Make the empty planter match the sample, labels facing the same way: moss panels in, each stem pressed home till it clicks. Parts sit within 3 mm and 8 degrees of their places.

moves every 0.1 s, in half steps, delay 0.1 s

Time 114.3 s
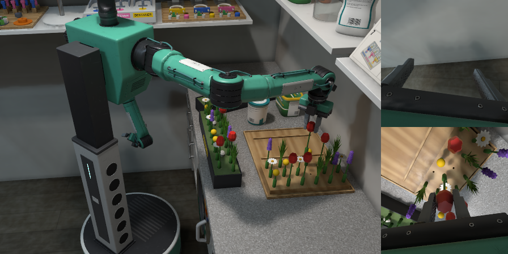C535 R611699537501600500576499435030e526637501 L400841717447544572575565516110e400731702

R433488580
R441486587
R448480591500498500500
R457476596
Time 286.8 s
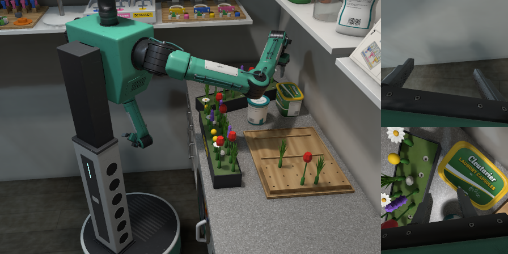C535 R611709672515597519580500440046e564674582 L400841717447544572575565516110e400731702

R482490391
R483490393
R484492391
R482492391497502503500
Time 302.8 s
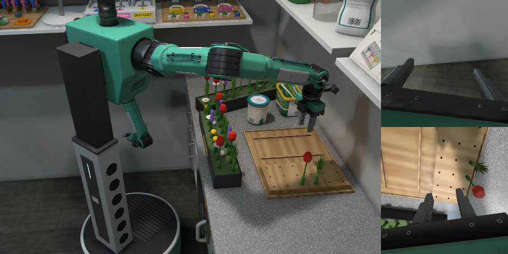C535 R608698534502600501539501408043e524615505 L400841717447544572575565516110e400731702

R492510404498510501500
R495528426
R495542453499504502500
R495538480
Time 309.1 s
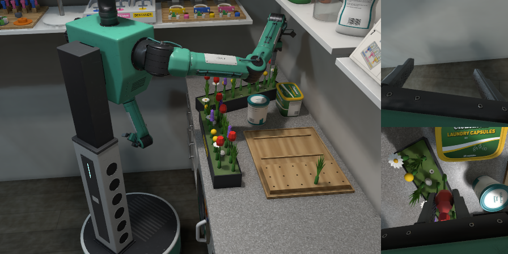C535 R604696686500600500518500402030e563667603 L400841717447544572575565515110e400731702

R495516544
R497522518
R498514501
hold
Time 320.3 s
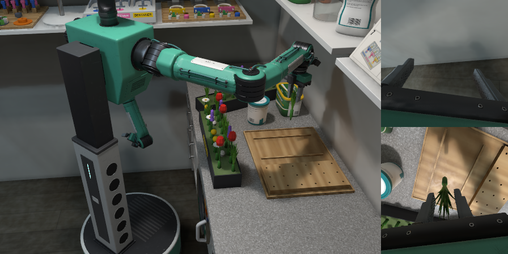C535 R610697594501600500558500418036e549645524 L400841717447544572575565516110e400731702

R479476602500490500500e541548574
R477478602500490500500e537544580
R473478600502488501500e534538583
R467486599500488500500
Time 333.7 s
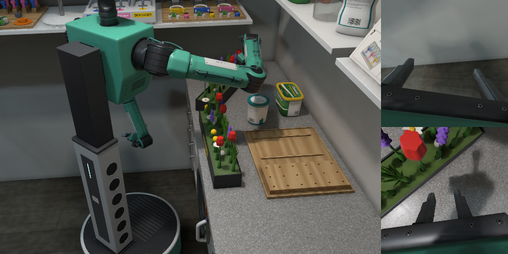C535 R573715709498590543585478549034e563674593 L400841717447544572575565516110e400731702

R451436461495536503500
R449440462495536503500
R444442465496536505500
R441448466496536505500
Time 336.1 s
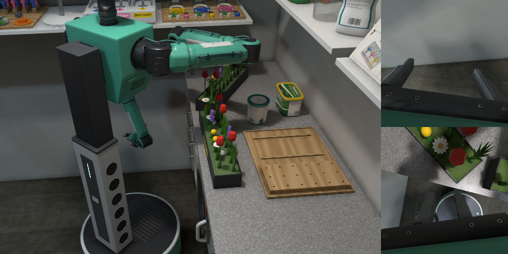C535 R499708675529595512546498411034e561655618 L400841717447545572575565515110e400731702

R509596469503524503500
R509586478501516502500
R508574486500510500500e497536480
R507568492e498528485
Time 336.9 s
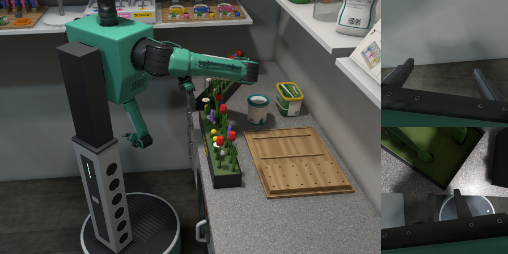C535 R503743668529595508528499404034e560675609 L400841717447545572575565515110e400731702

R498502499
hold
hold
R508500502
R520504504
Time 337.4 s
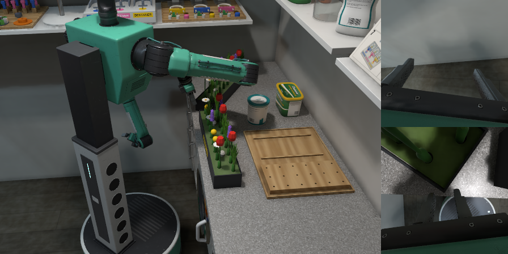C535 R503745668529595508528499404034e560676609 L400841717447544572575565516110e400731702

R527504506502498501500
R529502508502496501500
R535500510501494498500
R546500515501494498500
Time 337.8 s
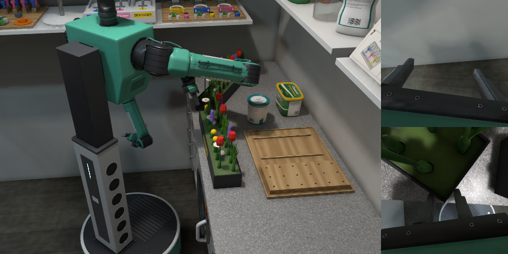C535 R507745669528596508529500404035e561675605 L400841717447544572575565516110e400731702

R556500521503494497500
R557500525504494495500e511478482
R559498527504494493500
R557498527504494495507
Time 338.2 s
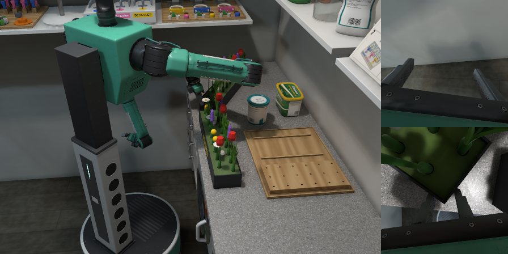C535 R514746670525596509534499406038e563672601 L400840717447544572575564516110e400731702

R556498529506492493500
R556496529509490492500
R550498527
R541496524507494492500
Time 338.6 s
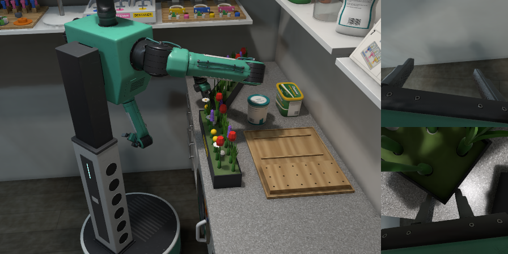C535 R521746671523597508537499407038e564669597 L400840717447544572575565516110e400731702

R527494520504496495505
R520494518
hold
hold
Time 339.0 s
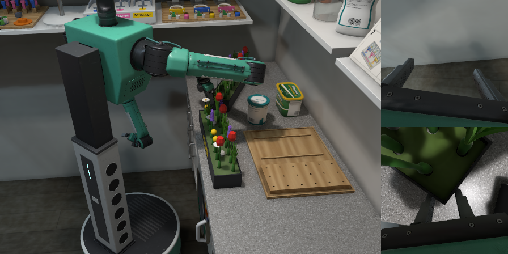C535 R526746673525596510540499408038e564668596 L400841717447544572575565516110e400731702

hold
hold
R496492507
R481490501
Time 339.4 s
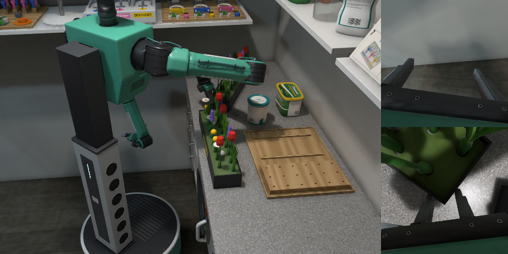C535 R526746673526596510540499408038e564668597 L400841717447544572575565516110e400731702

R458484494e497498518
R434478489
R442478491
R470488495
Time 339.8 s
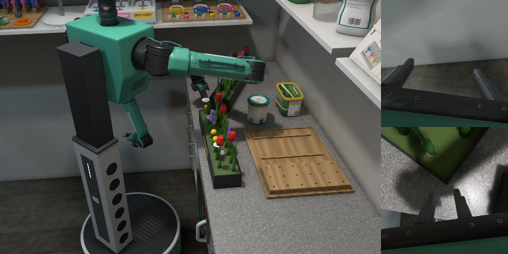C535 R517743672527595512540500409034e564669600 L400841717447544572575565516110e400731702

hold
hold
R489492501500500500540
R475484501500500500540
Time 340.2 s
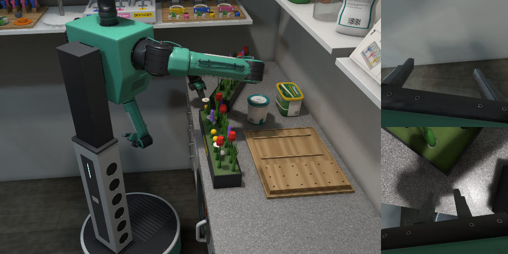C535 R515742672527595512540500408034e563669602 L400841717447544572575565516110e400731702

R457474504500500500539
R444466507
R431458509
R425456507e478496569
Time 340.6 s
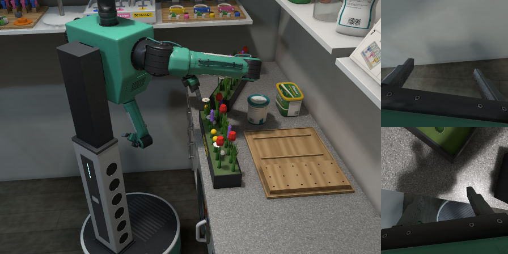C535 R505736673527595512540500408081e562670608 L400841717447544572575565516110e400731702

R433458508e477494564
R444466507e478498554
R462478503e486500535
R477486500e492496521
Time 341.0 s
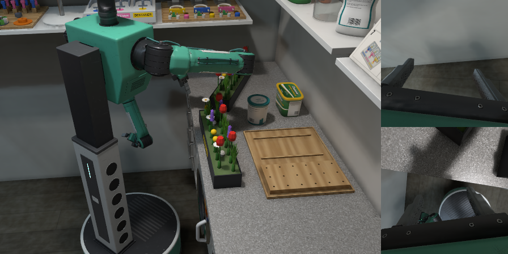C535 R492728675527595512540500408081e557669622 L400841717447545572575565515110e400731702

R488492499e495498511
hold
hold
hold
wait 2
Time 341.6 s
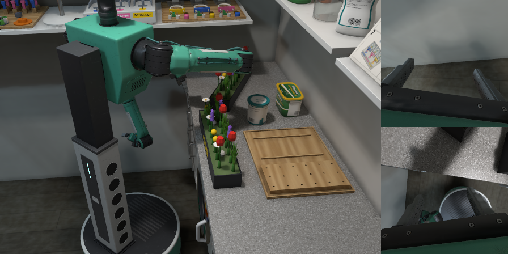C535 R490727675527595512540500408081e555669625 L400841717447544572575565515110e400731702

R501500498
hold
hold
hold
hold
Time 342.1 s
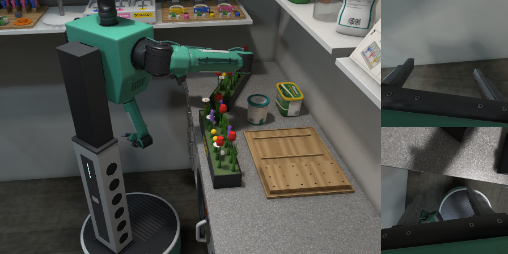C535 R490727675527595512540500408081e556669624 L400841717447544572575565516110e400731702

hold
hold
hold
hold
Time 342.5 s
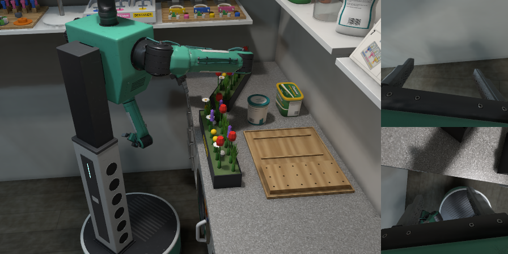C535 R490727675527595512540500408081e556669624 L400841717447544572575565515110e400731702

hold
hold
hold
hold
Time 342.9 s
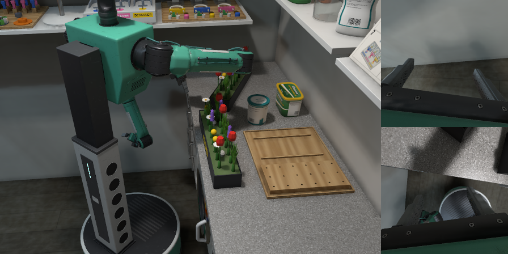C535 R490727675527595512540500408081e556669624 L400841717447544572575565515110e400731702

done
